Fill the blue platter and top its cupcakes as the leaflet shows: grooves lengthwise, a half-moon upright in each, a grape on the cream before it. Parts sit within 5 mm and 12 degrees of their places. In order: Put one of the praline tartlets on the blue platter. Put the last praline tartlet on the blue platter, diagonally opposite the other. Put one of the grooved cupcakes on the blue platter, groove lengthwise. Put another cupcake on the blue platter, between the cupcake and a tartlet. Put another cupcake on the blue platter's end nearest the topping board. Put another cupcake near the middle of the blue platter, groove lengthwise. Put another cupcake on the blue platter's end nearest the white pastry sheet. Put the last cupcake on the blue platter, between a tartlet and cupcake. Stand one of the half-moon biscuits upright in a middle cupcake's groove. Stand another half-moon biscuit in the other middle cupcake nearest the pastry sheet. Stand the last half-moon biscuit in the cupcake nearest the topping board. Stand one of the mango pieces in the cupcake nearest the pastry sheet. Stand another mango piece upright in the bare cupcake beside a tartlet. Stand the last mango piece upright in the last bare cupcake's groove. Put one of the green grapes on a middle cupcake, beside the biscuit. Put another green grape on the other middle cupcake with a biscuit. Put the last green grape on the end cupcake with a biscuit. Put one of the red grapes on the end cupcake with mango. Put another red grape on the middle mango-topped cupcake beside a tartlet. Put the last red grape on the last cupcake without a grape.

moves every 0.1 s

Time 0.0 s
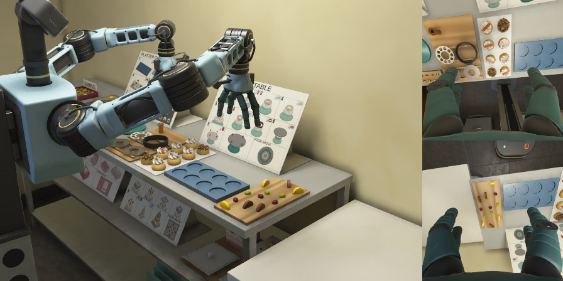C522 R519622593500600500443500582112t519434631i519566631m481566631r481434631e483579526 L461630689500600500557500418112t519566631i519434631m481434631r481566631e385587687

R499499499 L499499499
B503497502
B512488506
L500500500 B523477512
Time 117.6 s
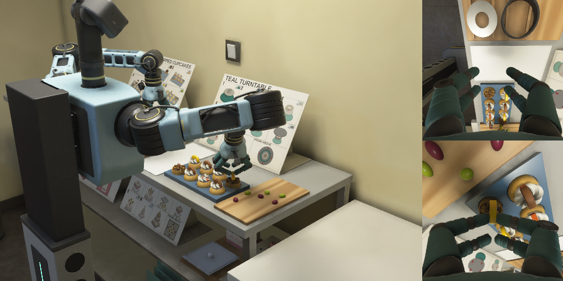C522 R512681624495596527402501479006t519489609i519512609m481510608r481490608e531599538 L449654681500600500576500565043t519530631i519470631m481470631r481529631e373598688

R419500516500448501500e494504539
R433500512500457501500
R451499509500468501500
R471500504500481501500
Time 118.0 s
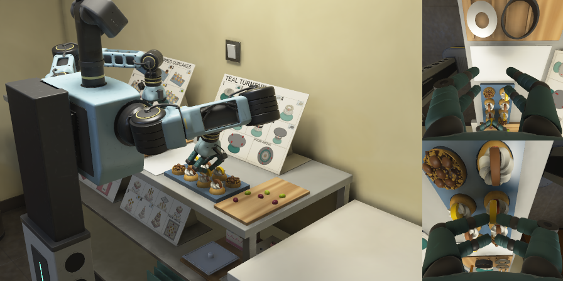C522 R491681628484596521422500438006t519489609i519512609m481510608r481490608e529600550 L449654681500600500576500565043t519530631i519470631m481470631r481529631e373598688

hold
hold
hold
R499499499
hold
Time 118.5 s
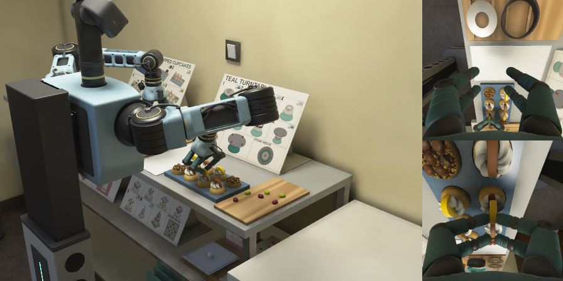C522 R489681629482596520425500434006t519489609i519512609m481510608r481490608e528600552 L449654681500600500576500564043t519530631i519470631m481470631r481529631e373598688

hold
R500503499
R500506499
R500509500
R500509500
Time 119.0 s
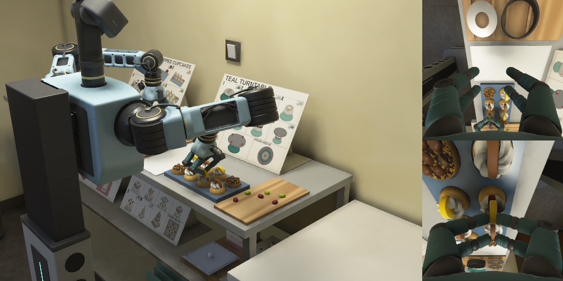C522 R489682629482596520425500434006t519489609i519512609m481510608r481490608e528601552 L449654681500600500576500565043t519530631i519470631m481470631r481529631e373598688

R500508499
R499505499
hold
R499501499
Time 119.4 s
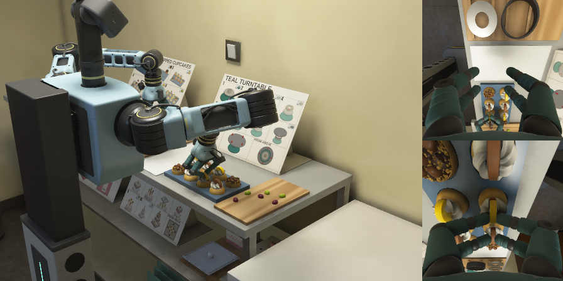C522 R489684629482596520425500434006t519490609i519512609m481510608r481490608e528602553 L449654681500600500576500565043t519530631i519470631m481470631r481529631e373598688

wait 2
Ri500499500
Rt500499500i500499500
Rt500498500i500502500m500502500r500498500
Rt500495500i500505500m500505500r500495500
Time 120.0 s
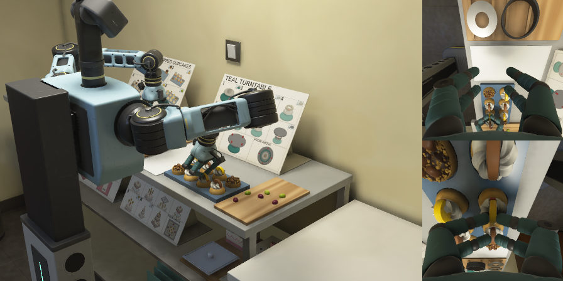C522 R489684629482596520425500434007t519488609i519512609m481511608r481490608e528603553 L449654681500600500576500565043t519530631i519470631m481470631r481529631e373598688

Rt500492500i500508500m500507501r500492501
Rt500492500i500507500m500506501
Rt500494500i500506500
Rr500498500
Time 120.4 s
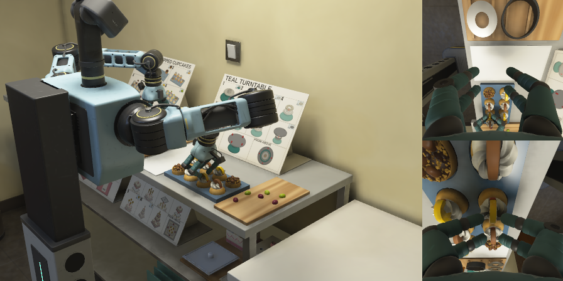C522 R489684629482596520425500434023t519480609i519519609m481517609r481483609e528603553 L449654681500600500576500565043t519530631i519470631m481470631r481529631e373598688

R502496498i500501500
R505489497t500501500i500499500m500501500r500499500
R517485493501503500500t500502500i500498500
R535487487501506500500t500502500e506493474
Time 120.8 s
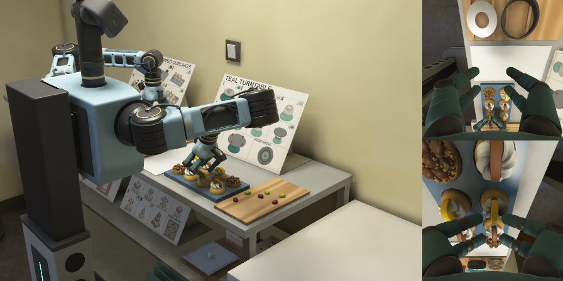C522 R491682628482596521424500434024t519480609i519520609m481518609r481482609e529602551 L449654681500600500576500565043t519530631i519470631m481470631r481529631e373598688

R555492480500510500500
R570496476500513500500t500501500
R578498473500515500500
R581500472501516501500e503504460
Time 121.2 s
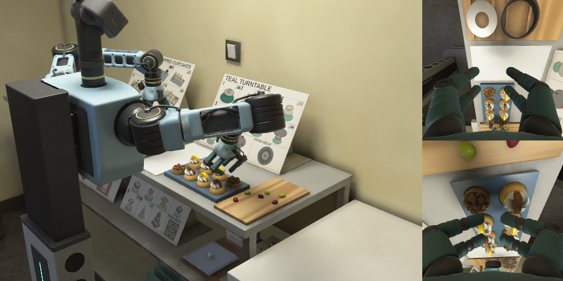C522 R511680622485596524417500445021t519481609i519519609m481518609r481482609e531601537 L449654681500600500576500565043t519530631i519470631m481470631r481529631e373598688

R582500472501516500500e501504464
R582500472500516500500e500505472
R578503473500515500500e500508480
R570510476500513500500
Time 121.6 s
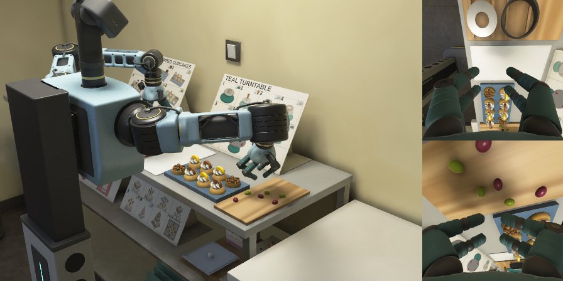C522 R538680613488596527408499461021t519482609i519519609m481518609r481482609e532603526 L449654681500600500576500565043t519530631i519470631m481470631r481529631e373598688

R554517481500510499500
R534524488
R516522494500504499500
R505514498
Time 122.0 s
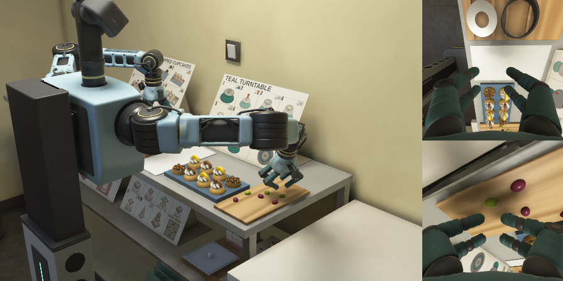C522 R553687608490596528405499469021t519482609i519519609m481518609r481482609e532607526 L449654680500600500576500565043t519530631i519470631m481470631r481529631e373598688

R501506499500501499500
hold
hold
hold
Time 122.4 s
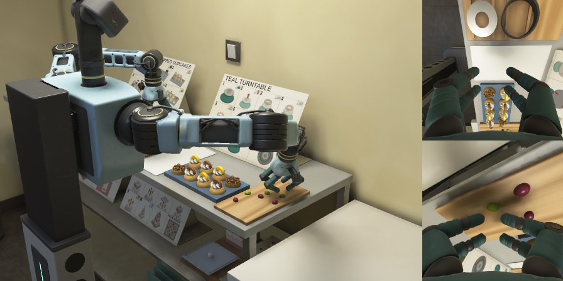C522 R553688608491596528405500470021t519482609i519519609m481518609r481482609e532608526 L449654680500600500576500565043t519530631i519470631m481470631r481529631e373598688

R498504499500498500500
R498508499500497500500
R498511499500497500500
R499512499
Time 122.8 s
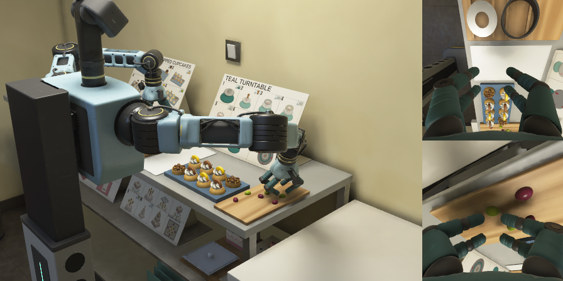C522 R553691608490596527406500467021t519482609i519519609m481518609r481482609e532609526 L449654681500600500576500565043t519530631i519470631m481470631r481529631e373598688

R499510500
R499507499
R499504499
hold
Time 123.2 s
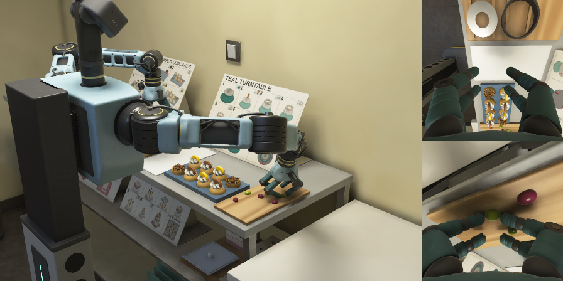C522 R553693608490596527406500467020t519482608i519518608m481518609r481482609e532610527 L449654680500600500576500565043t519530631i519470631m481470631r481529631e373598688

hold
R499500499
R499497499i500500501
hold
R499499499t500499501i500500501
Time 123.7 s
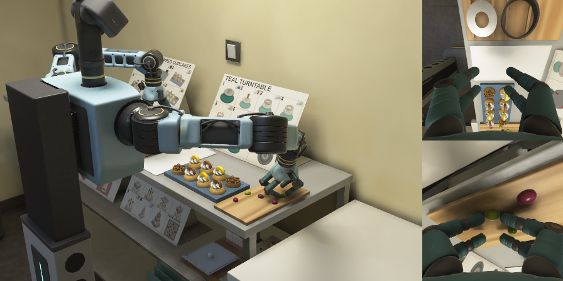C522 R553692608490596527406500467021t519482609i519518609m481518609r481482609e532610527 L449654681500600500576500565043t519530631i519470631m481470631r481529631e373598688

R498501499
R498504499
hold
Rt500501500
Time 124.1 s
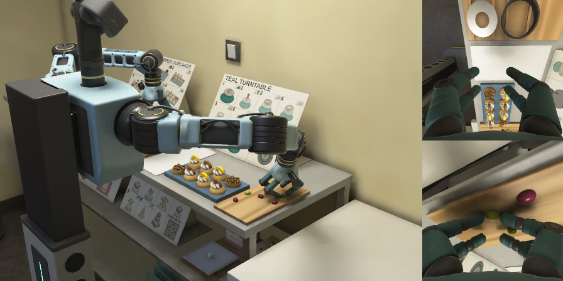C522 R553693608490596527406500467021t519481609i519518609m481518609r481482609e532610527 L449654680500600500576500565043t519530631i519470631m481470631r481529631e373598688

hold
Ri500501501
Rt500500501
hold
Rt500504501i500496501m500495500r500505500
hold
Rt500504501i500496501m500495500r500505500
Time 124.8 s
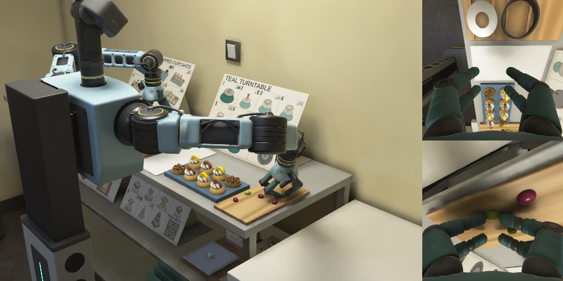C522 R553693608490596527406500467015t519485608i519516608m481515609r481485609e532610527 L449654681500600500576500565043t519530631i519470631m481470631r481529631e373598688

Rm500495500r500505500
Rt500499500i500501500m500495500r500505500
Rm500495500r500505500
Rm500495500r500505500
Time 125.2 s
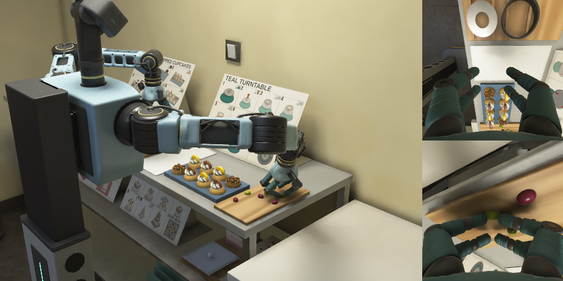C522 R552693608490596527406500467013t519485608i519515608m481510609r481490609e532610527 L449654681500600500576500565043t519530631i519470631m481470631r481529631e373598688

Rt500499501i500501501m500495500r500505500
Rm500499500r500501500
Rt500502500i500497499m500497497r500503497
Rt500504498i500493496m500494494r500507493
Rt500506496i500490494m500491492r500509491
Rt500505497r500508493
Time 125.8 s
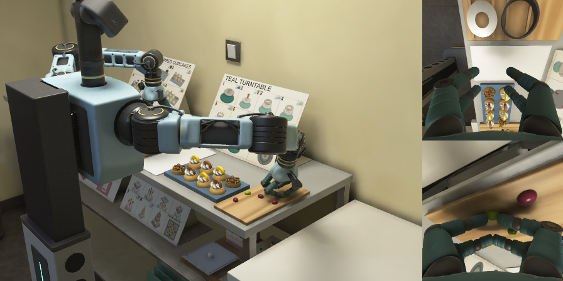C522 R553693608490596527406500467010t519487607i519513607m481506607r481495607e532610527 L449654681500600500576500565043t519530631i519470631m481470631r481529631e373598688

Rt500506497i500491495r500508494
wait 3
R500501499
R500500499
R499499499
hold
R499498499
Rt500504498i500494497m500495497r500505497
Rt500502500i500497499m500497499r500503499
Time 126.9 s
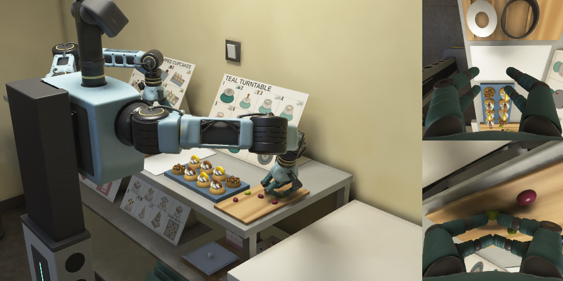C522 R553693608490596527406500467010t519487607i519513608m481506607r481495607e532610527 L449654681500600500576500565043t519530631i519470631m481470631r481529631e373598688

R499497499
R500496500t500502499i500496498e501495503
R500495500i500495498m500496498e499494502
R499494500e500495501
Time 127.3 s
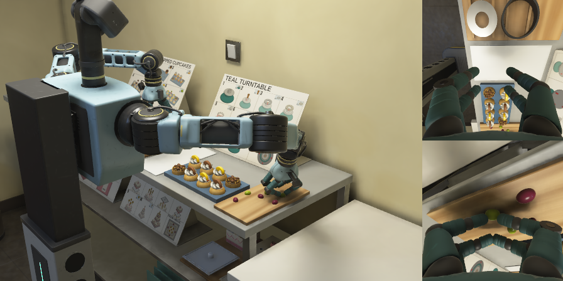C522 R553692608490596527406500467011t519486608i519514608m481506608r481494608e532609527 L449654680500600500576500565043t519530631i519470631m481470631r481529631e373598688

R499494499t500503498i500495497r500505497
Rt500504498m500495497
Ri500495497
hold
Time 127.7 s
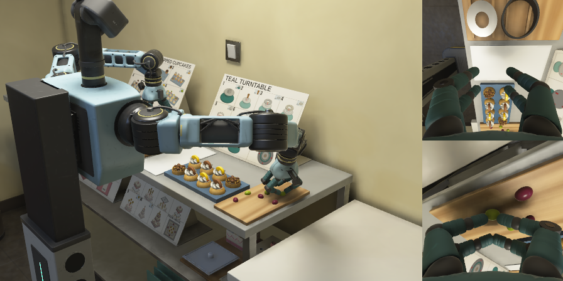C522 R553691608490596527406500467011t519487608i519513608m481506608r481494608e532608527 L449654681500600500576500565043t519530631i519470631m481470631r481529631e373598688

hold
R499497500i500494496m500494496r500506496
R499494500t500504497i500493496
R498487500
R496482502500502500500
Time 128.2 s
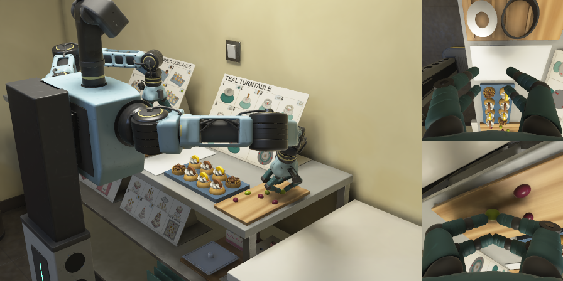C522 R552688608490596527406500467010t519487608i519513608m481506608r481494608e532608526 L449654681500600500576500565043t519530631i519470631m481470631r481529631e373598688

R490476506500505500500t500504498i500495497m500495497r500505497
R483475511500509500500
R475477516500514500500
R469482521500518500500i500494496r500506496
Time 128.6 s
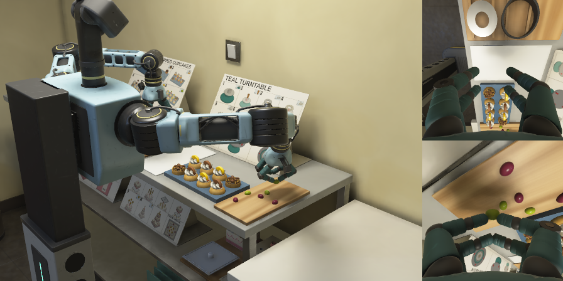C522 R547681612494596528402500478010t519487608i519513609m481506608r481494609e532604526 L449654680500600500576500565043t519530631i519470631m481470631r481529631e373598688

R465489525500521500500t500505497i500492495m500493495r500507495e500487518
R462494526500522500500i500491494m500492494r500508494e499486523
R462497527501522500500t500506496i500490493m500491493r500509493
R462499526501522500500t500507495i500489492m500490492r500510492
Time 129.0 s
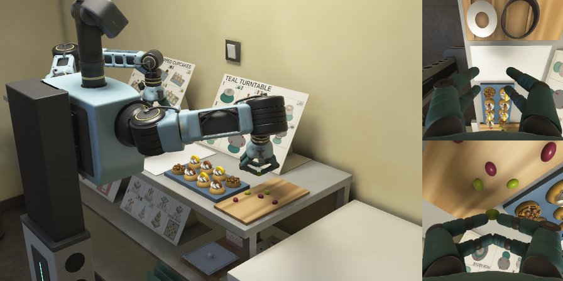C522 R535679621501596529400500503010t519487608i519513608m481505608r481495608e531600532 L449654681500600500576500565043t519530631i519470631m481470631r481529631e373598688

R462499526501522501500t500508494i500488491m500489491r500511491
R462500526500522501500
R462500526500522501500
R462499527500522500500t500508495e491492541
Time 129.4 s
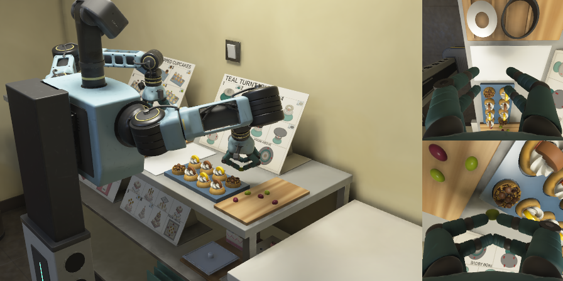C522 R523679630508596528404500527010t519487608i519513608m481505608r481495608e530597543 L449654681500600500576500565043t519530631i519470631m481470631r481529631e373598688

R462499527501523500500e488493543
R462499527501523500500e485494545
R462500526501523500500
R462499526500522500500
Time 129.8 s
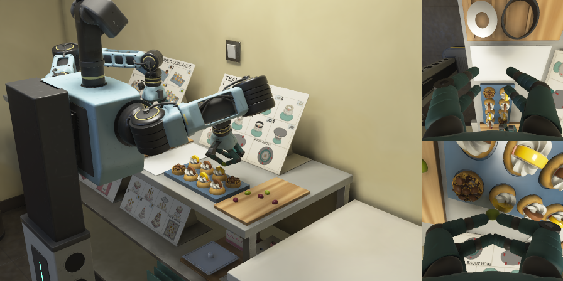C522 R511679639515596525414500551010t519487608i519513608m481505608r481495608e526595557 L449654681500600500576500565043t519530631i519470631m481470631r481529631e373598688

R462499526500522500500
R464499525501521500500
R469500521501518500500
R475500517501515500500
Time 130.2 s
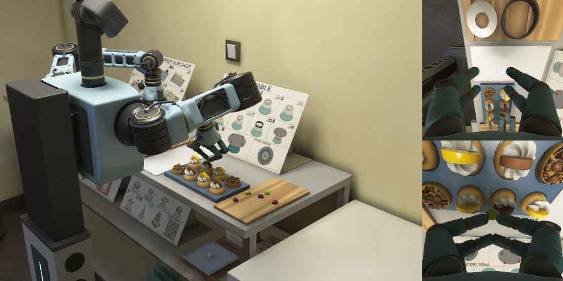C522 R500679648521596521428501570010t519487608i519513608m481505608r481495608e519596571 L449654681500600500576500565043t519530631i519470631m481470631r481529631e373598688

R483502510501510500500
R490503506
R495502502501502500500t500505497i500491494m500493494r500508494
Rt500503498i500494496m500496497r500505497
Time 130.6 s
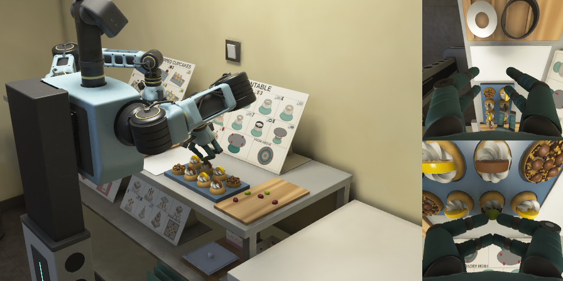C522 R497680650522596520433500575010t519487608i519513608m481505608r481495608e515598575 L449654681500600500576500565043t519530631i519470631m481470631r481529631e373598688

hold
hold
R501506498500500500500e498501503
R501511497
R501514497500501500500
